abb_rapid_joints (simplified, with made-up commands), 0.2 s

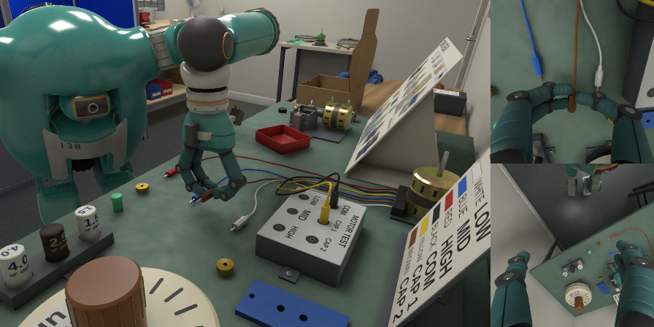R joints 160 63 -71 96 136 -115 -8, 355 -109 333, 0 0 -100, 0 100 0, 126, tips 0 -75 146, 12 74 147, -12 74 147. L joints 127 50 -84 76 -79 90 74, 608 108 43, 4 3 -100, 93 36 5, 4, tips 0 12 129, 12 -7 130, -12 -11 131. Torso joints 347. Base. Camera 1033 -115 338, -75 50 -44, 53 84 5
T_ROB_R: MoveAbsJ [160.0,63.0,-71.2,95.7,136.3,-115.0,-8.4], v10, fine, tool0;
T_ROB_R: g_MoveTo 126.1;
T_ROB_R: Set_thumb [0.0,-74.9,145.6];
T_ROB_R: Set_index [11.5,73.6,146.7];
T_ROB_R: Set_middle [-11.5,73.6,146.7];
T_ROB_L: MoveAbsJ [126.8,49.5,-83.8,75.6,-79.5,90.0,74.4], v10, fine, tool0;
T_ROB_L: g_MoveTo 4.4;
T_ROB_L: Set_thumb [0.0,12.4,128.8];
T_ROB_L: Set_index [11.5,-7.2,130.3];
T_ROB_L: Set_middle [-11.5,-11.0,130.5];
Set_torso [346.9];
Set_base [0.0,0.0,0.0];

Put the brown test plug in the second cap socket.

T_ROB_L: MoveAbsJ [130.3,45.9,-86.1,72.4,-82.6,94.7,70.3], v150, fine, tool0;
T_ROB_L: g_MoveTo 0.0;
T_ROB_L: Set_thumb [0.0,-1.9,119.7];
T_ROB_L: Set_index [11.5,5.1,123.1];
T_ROB_L: Set_middle [-11.5,1.8,123.4];
